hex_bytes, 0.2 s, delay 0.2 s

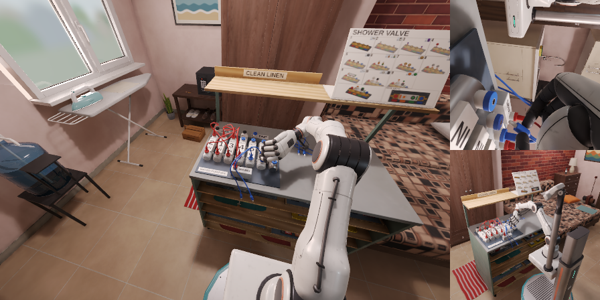R 181 564 566, -80 53 29, -39 -7 -92, 0, tips 26 50 155, 26 79 155, 9 64 88, -14 61 79, -32 60 71. Base. Head 14 43. Camera 1541, 0 69 73, 100 0 0

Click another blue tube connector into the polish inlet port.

8397F982B89580870AFF78078077F38008008008008008008008008008047FA80E800800800800800
